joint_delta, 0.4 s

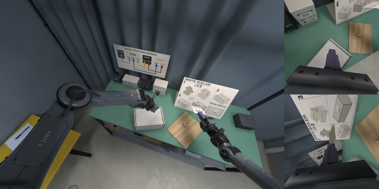R joints 36 58 -81 82 23 -6 -13, 615 -353 208, 90 24 -36, -37 3 -93, 0. L joints 87 9 -124 72 -28 -4 -68, 611 -25 222, 35 -36 -86, -71 -70 0, 0. Torso joints 670. Base. Camera 230 12 941, 55 9 -83, 17 -99 0

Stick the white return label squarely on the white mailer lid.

R501501500499499501500501 L499498501498500500501500 B502549500
